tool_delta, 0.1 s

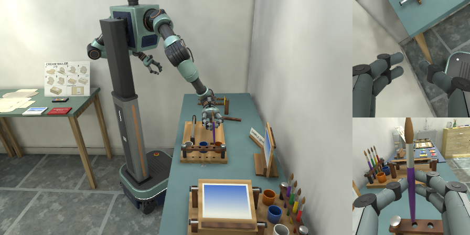R 138 568 939, 0 12 -99, -100 5 1, 5, tips 0 -11 145, 12 11 146, -12 11 146. L -177 575 1838, 70 70 -17, -53 34 -77, 22, tips 0 20 146, 12 -19 147, -12 -19 146. Base. Camera 767, -3 48 88, 100 6 0

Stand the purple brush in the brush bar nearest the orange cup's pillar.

R488502505500502494495t500518491i500485493m500484493 L500500500500500500499t500500500i500500500m500500500 B500500500
